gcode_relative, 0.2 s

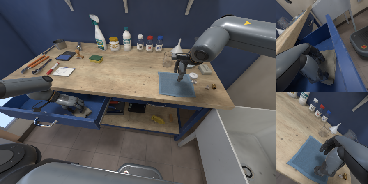R 559 -139 293, 0 -1 -100, 100 1 0, 50, tips 17 13 124, 26 79 125, 6 80 125, -16 80 121. L 413 461 42, 1 -3 -100, -29 96 -3, 36, tips 17 -20 124, 26 -73 125, 6 -73 125, -15 -73 121. Camera 127 11 627, 65 9 -76, 14 -99 0

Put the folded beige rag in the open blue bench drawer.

T2 G91 G1 X-0.6 Y3.2 Z-2.2 A-0.1 B-0.1 C-7.9 S39.2
T2 M100 (thumb) -0.1 1.4 0.0
T2 M100 (index) 0.2 -1.2 0.0
T2 M100 (middle) 0.0 -1.2 0.0
T2 M100 (ring) -0.1 -1.2 0.0
